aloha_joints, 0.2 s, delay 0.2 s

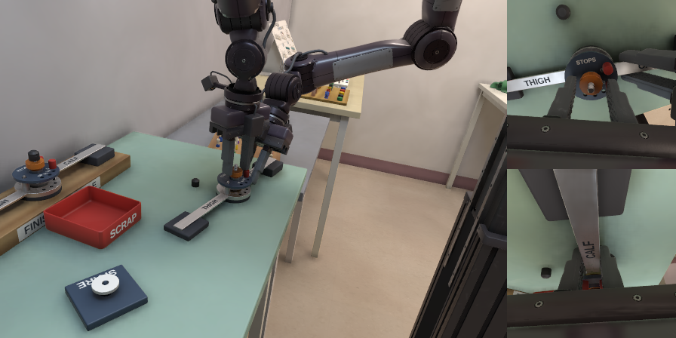R joints -7 15 -18 85 -53 -35 -10, 365 -40 861, 12 57 -81, -98 21 0, 18. L joints 76 7 -124 85 -53 -11 -39, 376 14 906, 0 0 -100, -47 -88 0, 36. Torso joints 945. Base. Camera 173 656 1224, 23 -87 -43, -95 -30 11
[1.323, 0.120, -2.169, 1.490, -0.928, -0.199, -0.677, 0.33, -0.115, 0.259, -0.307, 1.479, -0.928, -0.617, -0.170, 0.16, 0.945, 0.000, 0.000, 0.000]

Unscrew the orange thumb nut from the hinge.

[1.323, 0.120, -2.169, 1.486, -0.927, -0.197, -0.680, 0.00, -0.113, 0.258, -0.311, 1.477, -0.926, -0.626, -0.170, 0.00, 0.945, 0.000, 0.000, 0.000]
